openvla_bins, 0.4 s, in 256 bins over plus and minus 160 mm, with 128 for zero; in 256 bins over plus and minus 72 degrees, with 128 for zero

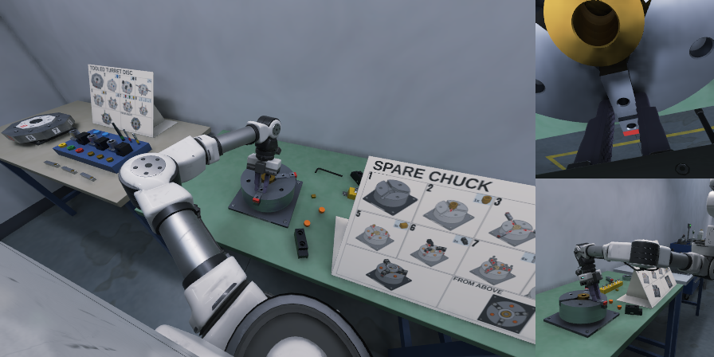R -25 37 667, -12 90 42, 94 24 -25, 22. Base. Camera 614, 0 -72 -70

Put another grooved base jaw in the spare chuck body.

130 124 132 128 128 128 0 128 128 128
